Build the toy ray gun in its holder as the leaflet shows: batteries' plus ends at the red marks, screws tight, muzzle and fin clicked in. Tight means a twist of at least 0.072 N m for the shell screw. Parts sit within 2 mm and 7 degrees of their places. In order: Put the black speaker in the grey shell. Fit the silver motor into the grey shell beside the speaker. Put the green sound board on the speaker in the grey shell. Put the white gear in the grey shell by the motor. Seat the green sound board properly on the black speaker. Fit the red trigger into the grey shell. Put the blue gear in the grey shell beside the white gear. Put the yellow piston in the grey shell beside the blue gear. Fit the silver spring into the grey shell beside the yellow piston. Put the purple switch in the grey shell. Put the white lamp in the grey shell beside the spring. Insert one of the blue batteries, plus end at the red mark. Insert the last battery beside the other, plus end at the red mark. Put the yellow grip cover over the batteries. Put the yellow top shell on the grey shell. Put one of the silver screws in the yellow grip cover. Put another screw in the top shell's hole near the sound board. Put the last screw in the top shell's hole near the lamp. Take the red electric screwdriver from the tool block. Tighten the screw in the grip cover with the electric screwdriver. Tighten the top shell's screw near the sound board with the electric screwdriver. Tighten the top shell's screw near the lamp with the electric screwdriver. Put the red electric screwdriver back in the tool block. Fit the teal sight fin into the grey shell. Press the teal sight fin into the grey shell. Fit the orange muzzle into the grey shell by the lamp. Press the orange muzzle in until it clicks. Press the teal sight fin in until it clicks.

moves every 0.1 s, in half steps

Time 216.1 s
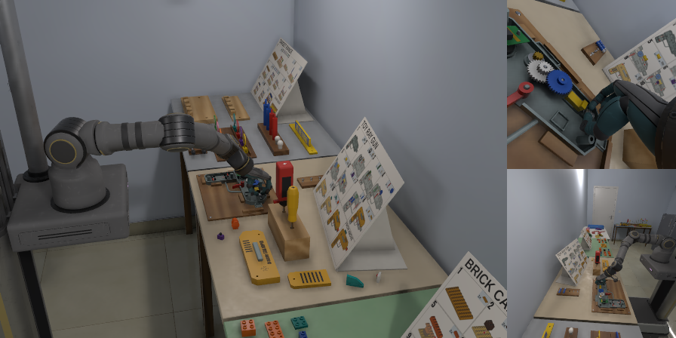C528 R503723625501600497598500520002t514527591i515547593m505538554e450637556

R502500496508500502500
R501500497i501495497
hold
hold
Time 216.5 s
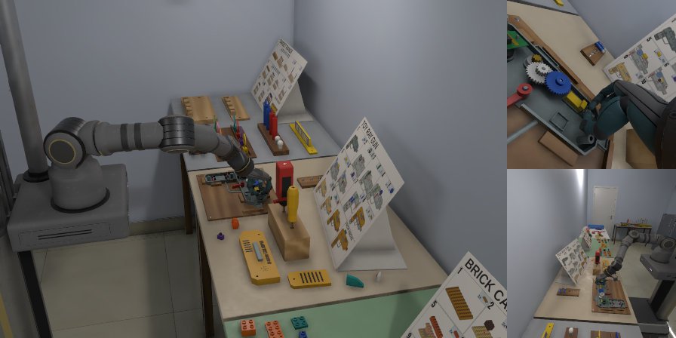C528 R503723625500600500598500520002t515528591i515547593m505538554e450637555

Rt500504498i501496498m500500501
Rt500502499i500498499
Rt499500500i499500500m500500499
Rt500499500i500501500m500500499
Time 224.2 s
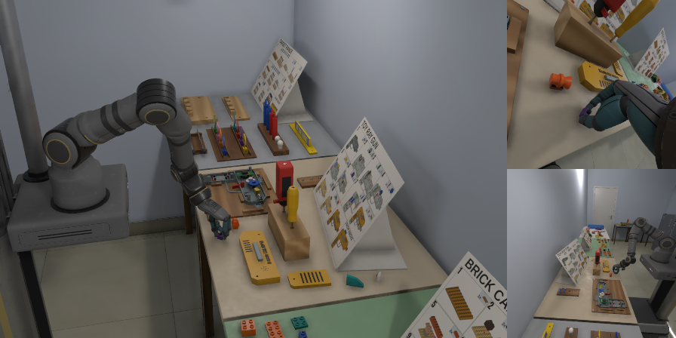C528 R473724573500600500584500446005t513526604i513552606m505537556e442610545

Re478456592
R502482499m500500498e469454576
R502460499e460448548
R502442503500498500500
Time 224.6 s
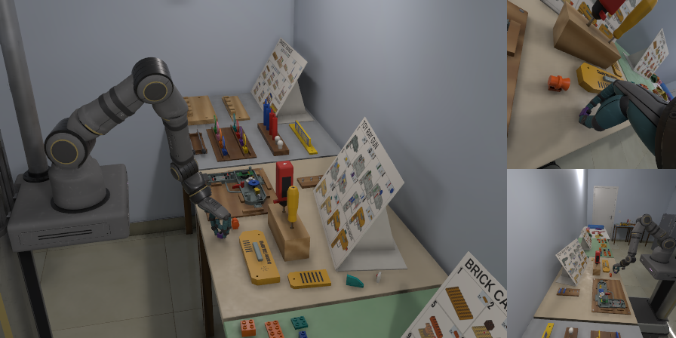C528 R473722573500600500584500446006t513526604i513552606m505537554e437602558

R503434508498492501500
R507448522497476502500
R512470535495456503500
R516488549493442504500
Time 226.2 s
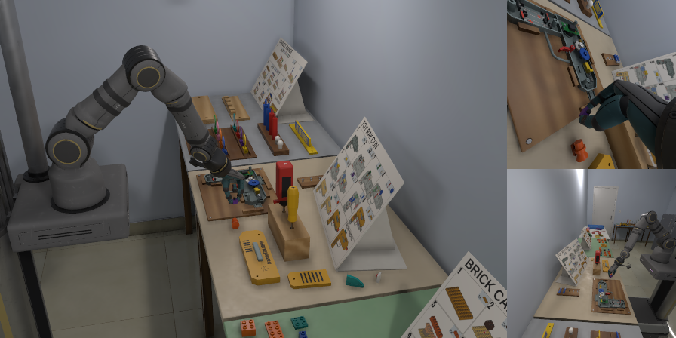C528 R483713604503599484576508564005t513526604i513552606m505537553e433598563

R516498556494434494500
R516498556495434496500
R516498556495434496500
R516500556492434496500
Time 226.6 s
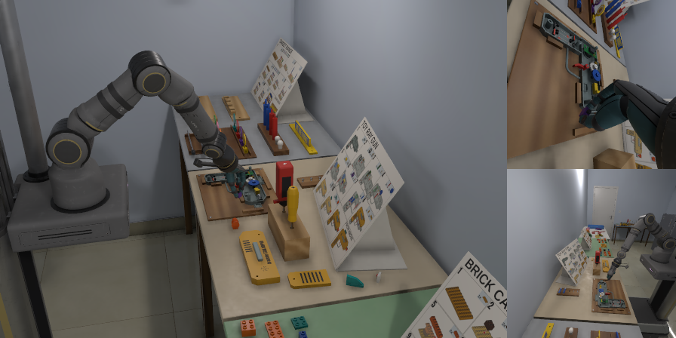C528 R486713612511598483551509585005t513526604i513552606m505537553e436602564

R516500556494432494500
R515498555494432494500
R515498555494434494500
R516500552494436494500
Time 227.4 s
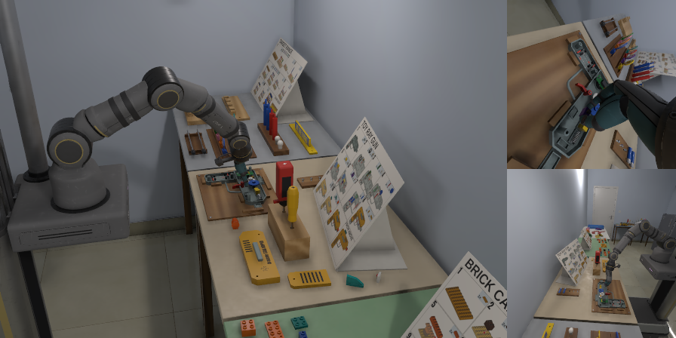C528 R491713630526596489483516597005t513526604i513552606m505537553e442613569

hold
hold
hold
R501514497
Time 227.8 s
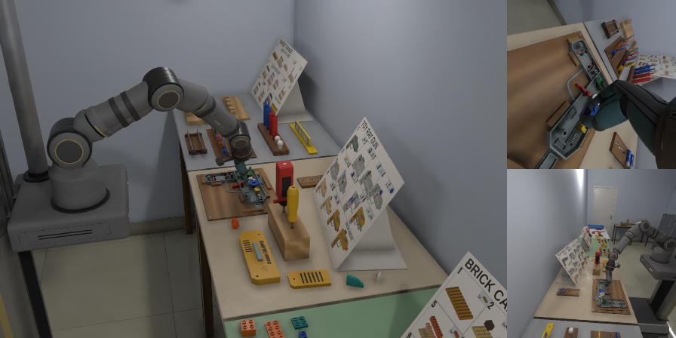C528 R492713630527596489482516597005t513526604i513552606m505537553e442613569

R501528497502500499500
R501532497
R502528499
R502522499
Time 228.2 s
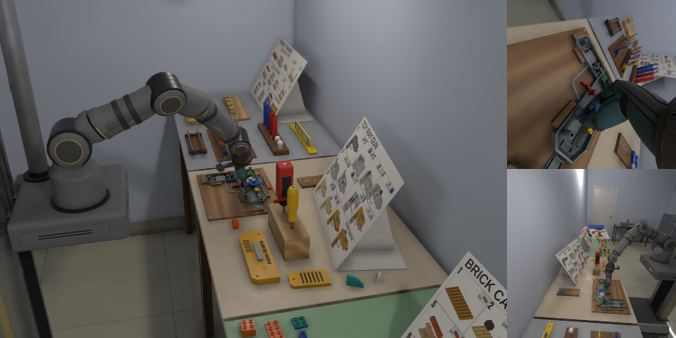C528 R492718630527596490482516597005t513526604i513552606m505537553e443616569

R500520500
hold
R496506501
R494502502
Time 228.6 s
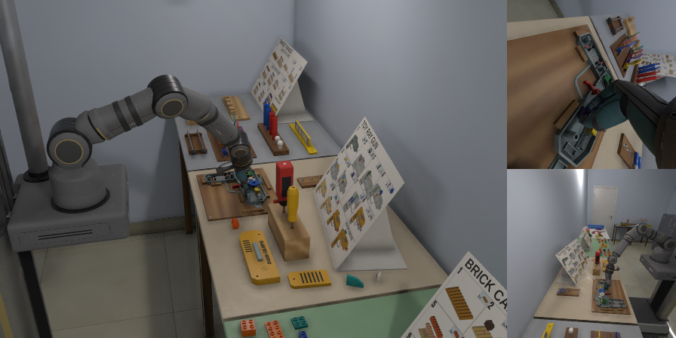C528 R492720630528596490482516597005t513526604i513552606m505537553e444618569

hold
R500500500503500512500
R504500499510500525500
R509502496515500536500
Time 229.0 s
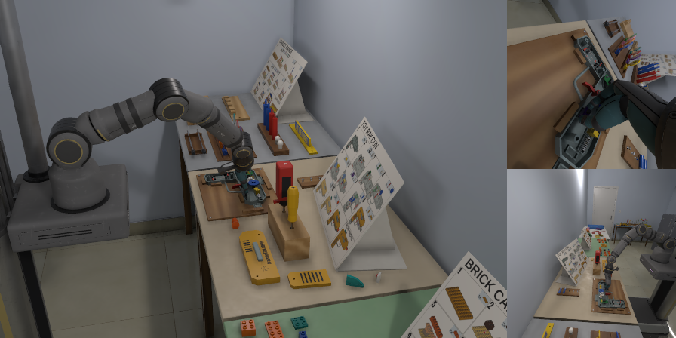C528 R491720631520598492481511598006t513526604i513552606m505537553e445620569

R511502495516500538500
R510504493514500532500
R507504493510500522500
R504502495506500513500
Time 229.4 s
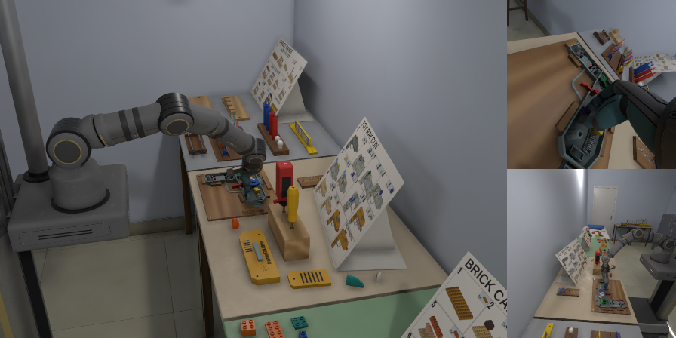C528 R492721630503600500480501598005t513526604i513552606m505537553e448629566

hold
hold
hold
hold
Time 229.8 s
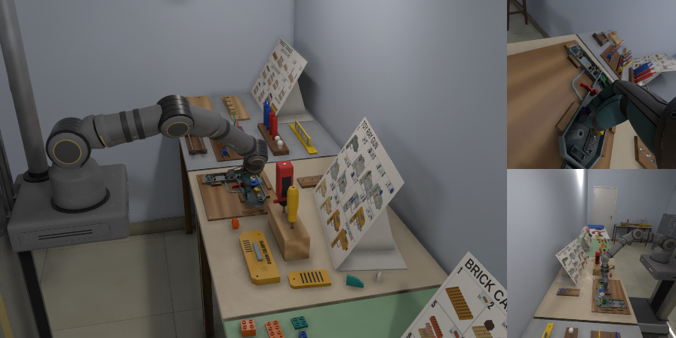C528 R492721630501600501480500598005t513526604i513552606m505537553e448630566

Rt501504499i500495499
Rt500499500i500499500
Ri500501500
Rt500498500i500501500
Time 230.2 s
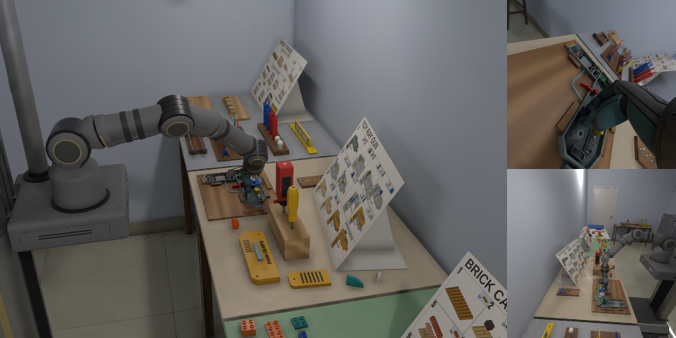C528 R492721630501600500480500598008t513525605i513554606m505537553e448630566

Rt500498500i500502500
Rt500497500i500503500
Rt500498500
Rm500500502
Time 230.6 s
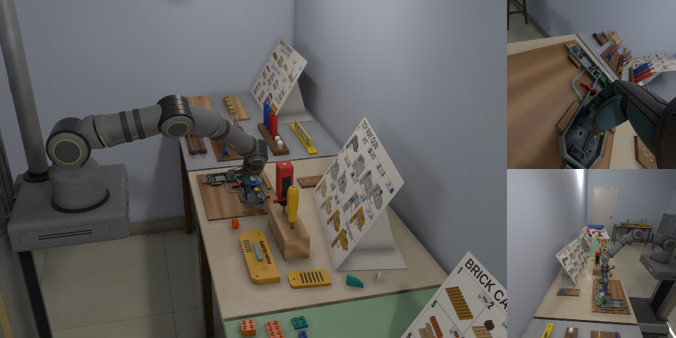C528 R492721630501600500480500598012t513522605i513557606m505537553e448630566

Rm500500505
Ri500500499m500501506
Rm500500506
R500500500m500500504
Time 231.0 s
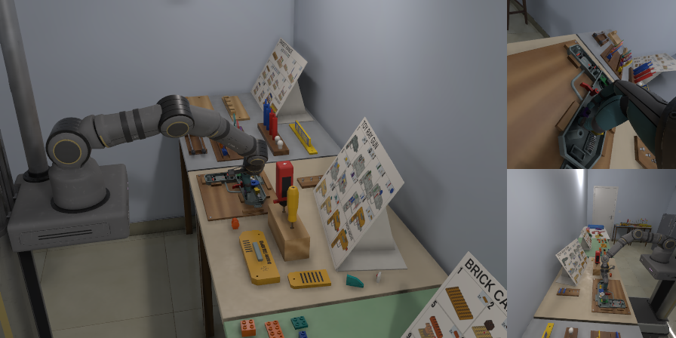C528 R492721630501600500480500598012t513522605i513557605m505537560e448630566

R500490500m500499503
R500470500m500500502
R504454499
R507446500
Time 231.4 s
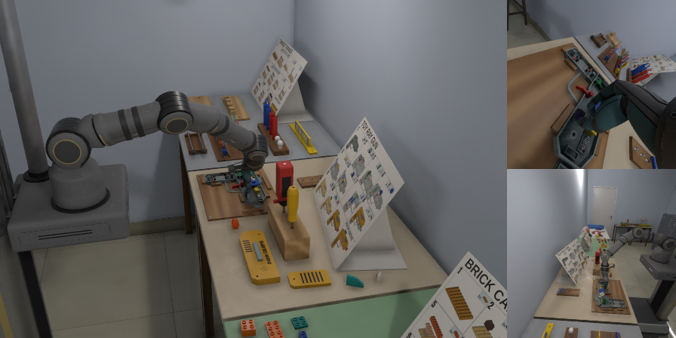C528 R493716630501600501480500598012t513522605i513557605m505536562e448627566

R510456500
R507472500
hold
hold
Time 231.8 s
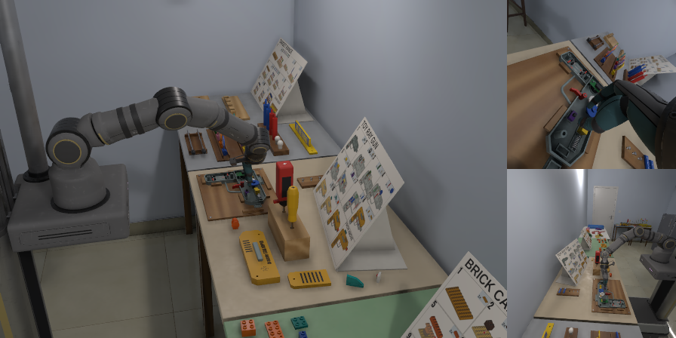C528 R494712630501600500480500598012t513522605i513557605m505537562e447625566

hold
hold
R498490468500504500500t500496500i500504500
R497482435500510500500e492454460
R495472400500516500500t500496500
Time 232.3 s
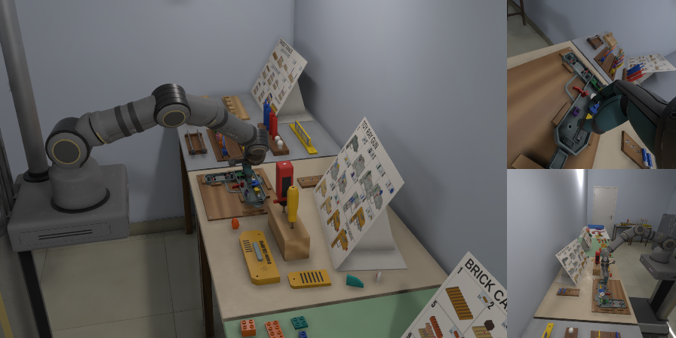C528 R493711626501600500482500598015t513520605i513560605m505537562e447622563

R493466379498522501500
R494468366499524503500
R496472362499524503500
R505482361501522502500
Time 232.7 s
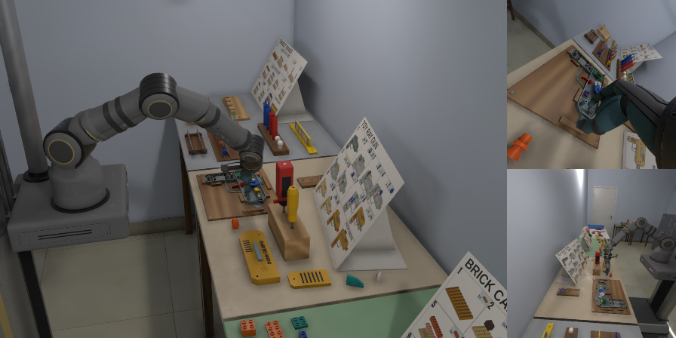C528 R492706605501600500495500600018t513518605i513561605m505537562e442611549

R513492361500522500500
R521502360498522501500
R524510361498524501500
R530512362499524503500
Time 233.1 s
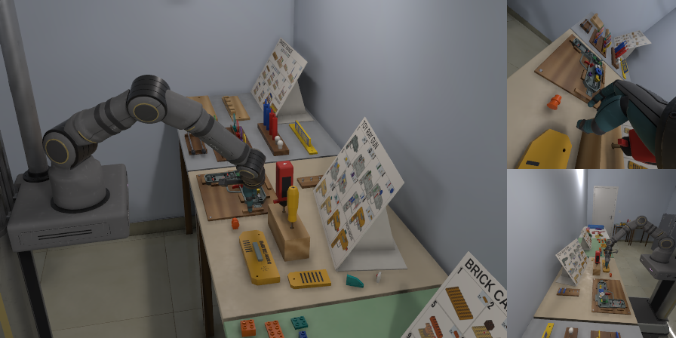C528 R496705579501600500510500600018t513518605i513561605m505537562e439608538

R530514362500524500500
R530516362500524500500
R528516363500524500500
R528516363500524500500
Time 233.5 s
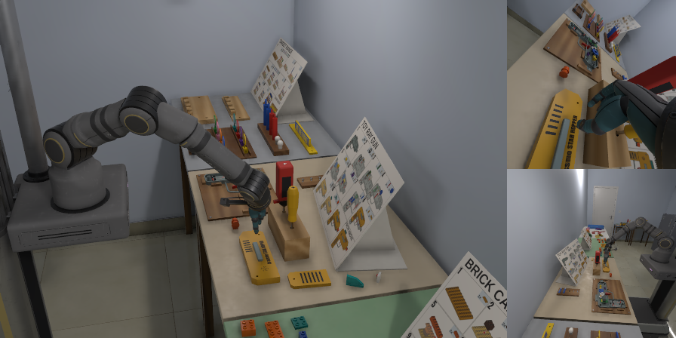C528 R500708559501600500522500598018t513518605i513561605m505537562e437611528

R530514362500524500500
R530514362498522501500
R530514362498522501500
R529516364500524500500
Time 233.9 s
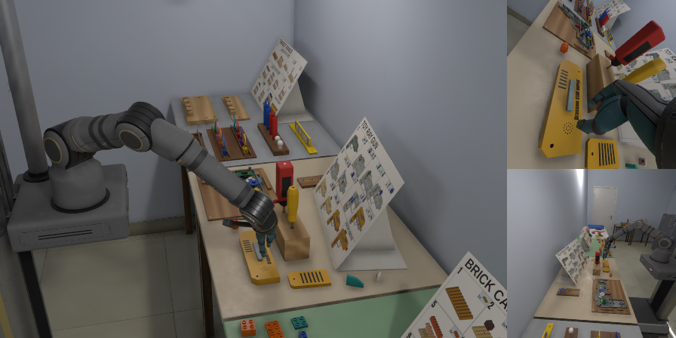C528 R505710533500600500536500593018t513518605i513561605m505537562e436618521

R528516366500524500500
R525514379500520500500
R521510402498516501500
R514506438
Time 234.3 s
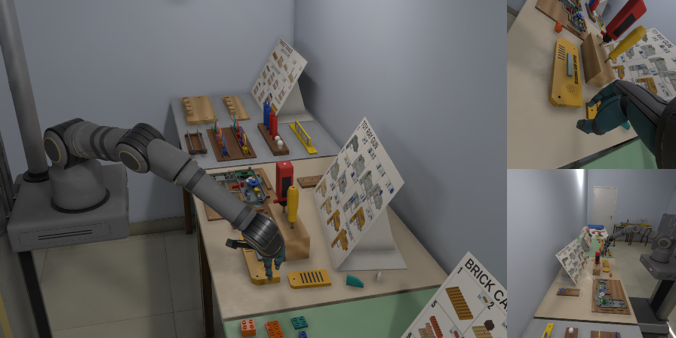C528 R509713514499600500547500588018t513518605i513561605m505537562e436628516

R506502469499506498500
hold
hold
hold
hold
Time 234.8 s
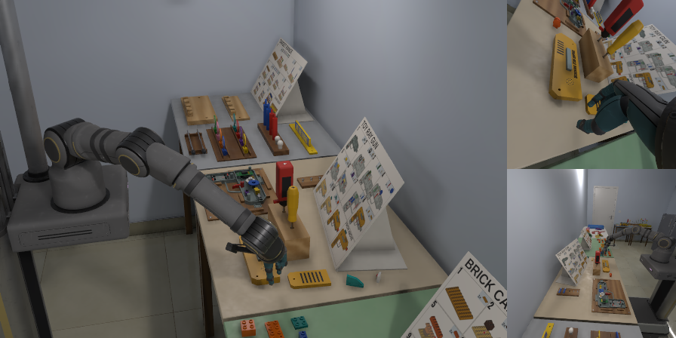C528 R510713512500600500548500588018t513518605i513561605m505537562e436630515

B506500500
R500500500 B517499500
B529499500
B540498499
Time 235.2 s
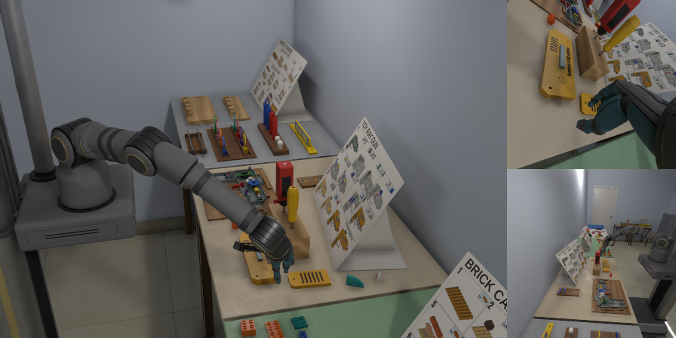C528 R516713513500600500548500588018t513518605i513561605m505537562e443630516

B549498499
B557498499
B562498499
B564497499
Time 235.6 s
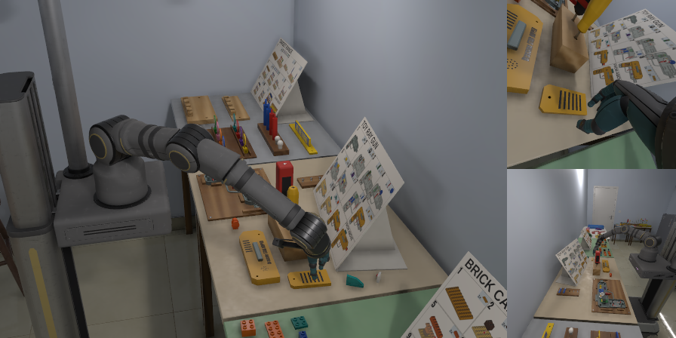C528 R540713516500600500548500588018t513518605i513561605m505537562e466630520

B564497499
B562497499
B557498500
B550498500
